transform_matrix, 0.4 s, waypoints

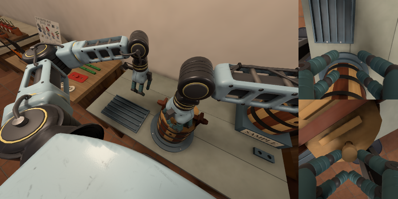R 295 22 271, 0 -1 -100, -51 -86 0, 20, tips 19 -16 131, 19 20 131, -19 7 128, -19 -7 128. L 392 222 250, 0 0 -100, 100 -1 0, 27, tips 18 22 131, 19 -22 131, -19 -22 131, -19 22 131. Base. Head 28 55. Camera 117 36 635, 50 27 -82, 47 -88 0
right matrix: 0.860 -0.511 0.001 0.295 -0.511 -0.860 -0.005 0.022 0.003 0.004 -1.000 0.271; gripper: 0.020; thumb: 0.019 -0.016 0.131; index: 0.019 0.020 0.131; middle: -0.019 0.007 0.128; ring: -0.019 -0.007 0.128
left matrix: 0.006 1.000 0.002 0.392 1.000 -0.006 0.005 0.222 0.005 0.002 -1.000 0.250; gripper: 0.027; thumb: 0.018 0.022 0.131; index: 0.019 -0.022 0.131; middle: -0.019 -0.022 0.131; ring: -0.019 0.022 0.131
base: 0.000 0.000 0.000
head: 0.491 0.960

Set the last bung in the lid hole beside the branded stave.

right matrix: 0.860 -0.511 0.000 0.297 -0.511 -0.860 -0.005 0.022 0.003 0.004 -1.000 0.256; gripper: 0.005; thumb: 0.019 -0.012 0.130; index: 0.019 0.012 0.128; middle: -0.019 0.009 0.129; ring: -0.019 -0.010 0.129
left matrix: 0.010 1.000 0.002 0.392 1.000 -0.010 0.003 0.222 0.004 0.002 -1.000 0.250; thumb: 0.018 0.021 0.131; index: 0.019 -0.021 0.131; middle: -0.019 -0.021 0.131; ring: -0.019 0.021 0.131
